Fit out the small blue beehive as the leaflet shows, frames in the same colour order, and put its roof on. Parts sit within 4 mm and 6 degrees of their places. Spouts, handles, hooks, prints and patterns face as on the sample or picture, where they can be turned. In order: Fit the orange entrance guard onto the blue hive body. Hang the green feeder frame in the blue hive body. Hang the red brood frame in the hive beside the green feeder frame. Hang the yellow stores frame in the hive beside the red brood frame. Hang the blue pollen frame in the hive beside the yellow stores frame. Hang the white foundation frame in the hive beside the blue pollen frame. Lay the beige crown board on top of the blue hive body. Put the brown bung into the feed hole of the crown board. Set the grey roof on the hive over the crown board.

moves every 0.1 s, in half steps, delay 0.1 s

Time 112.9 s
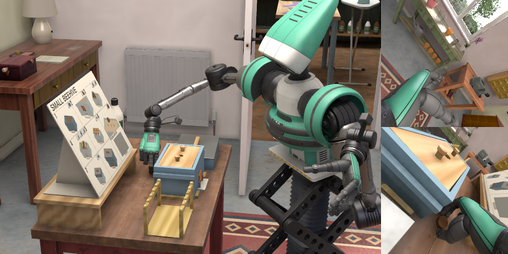C520 R465730743495600499501499400033t515523625i523571626m506572625r490540566l479539559e529658815 L579652550408517464460459582096t515512623i521394624m504394625r487393622l472396602e635708624

Rt500505500i500494500m500495500
Rt500499500i500499500m500495500
Rt500501500i500498499m500499500
Rt501508498i500495499m500498499r500500499
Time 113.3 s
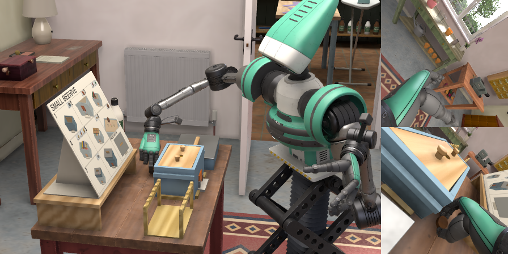C520 R465730743495600499501499400028t515524625i524567626m506567626r490540566l479539559e529658815 L579652550408517464460459582096t515512623i521394624m504394625r487393622l472396602e635708624

Rt501515496i499492498m500496498r500500497l500500497
Rl501500497
R500488500t501513497i499492498m500495498r500500497
R500466500m500494498r500500497l501501498
